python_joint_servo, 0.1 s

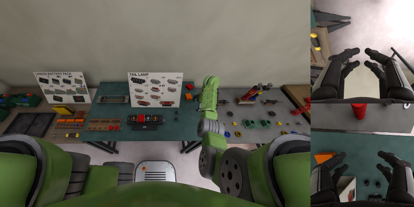R joints 17 15 36 46 138 122 -63, 563 -345 82, -1 0 -100, -100 -8 1, 76, tips 18 -46 147, 18 46 147, -18 46 147, -18 -46 147. L joints 89 -29 68 70 43 -124 -37, 91 587 125, 0 15 -99, -99 -14 -3, 10, tips 18 13 146, 18 -13 146, -18 -13 146, -18 13 146. Torso joints 831. Base. Head 0 57. Camera 103 0 814, 54 0 -84, 0 -100 0
right.servo_j([0.293, 0.270, 0.630, 0.809, 2.402, 2.129, -1.104])
right.gripper.move(0.076)
right.move_thumb(0.018, -0.046, 0.147)
right.move_index(0.018, 0.046, 0.147)
right.move_middle(-0.018, 0.046, 0.147)
right.move_ring(-0.018, -0.046, 0.147)
left.servo_j([1.549, -0.506, 1.178, 1.222, 0.758, -2.167, -0.649])
left.gripper.move(0.010)
left.move_thumb(0.018, 0.013, 0.146)
left.move_index(0.018, -0.013, 0.146)
left.move_middle(-0.018, -0.013, 0.146)
left.move_ring(-0.018, 0.013, 0.146)
torso.move(0.831)
base.move(0.000, 0.000, 0.000)
head.move(-0.001, 0.993)

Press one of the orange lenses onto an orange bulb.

right.servo_j([0.303, 0.288, 0.610, 0.800, 2.412, 2.103, -1.098])
right.move_thumb(0.018, -0.047, 0.147)
left.servo_j([1.549, -0.506, 1.178, 1.222, 0.757, -2.166, -0.649])
left.move_index(0.018, -0.014, 0.146)
head.move(0.000, 0.991)
